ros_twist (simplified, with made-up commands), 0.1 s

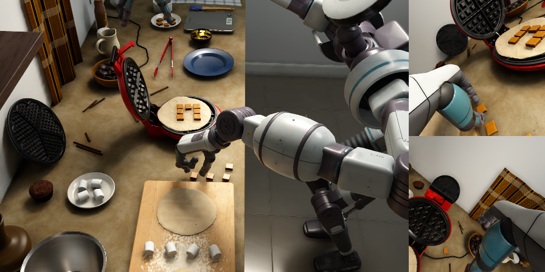R 798 -95 313, 0 0 -100, 100 0 0, 119, tips 21 -14 152, 30 130 154, 6 130 155. L 679 302 35, 2 0 -100, -94 33 -2, 13, tips 22 -35 153, 23 -81 155, 9 -54 92. Camera 727 1212 999, -6 -74 -67, -100 9 0

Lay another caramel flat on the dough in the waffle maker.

right_twist: {linear: {x: 0.000, y: 0.000, z: 0.000}, angular: {x: 0.00, y: 0.00, z: 0.00}}
right_gripper: {position: 0.119}
right_thumb: {thumb_x: 0.000, thumb_y: 0.000, thumb_z: 0.000}
right_index: {index_x: 0.000, index_y: 0.000, index_z: 0.000}
right_middle: {middle_x: 0.000, middle_y: 0.000, middle_z: 0.000}
left_twist: {linear: {x: 0.000, y: 0.002, z: -0.039}, angular: {x: -0.04, y: 0.00, z: -0.05}}
left_gripper: {position: 0.012}
left_thumb: {thumb_x: -0.001, thumb_y: -0.010, thumb_z: 0.000}
left_index: {index_x: 0.007, index_y: 0.020, index_z: 0.000}
left_middle: {middle_x: 0.000, middle_y: 0.000, middle_z: 0.000}
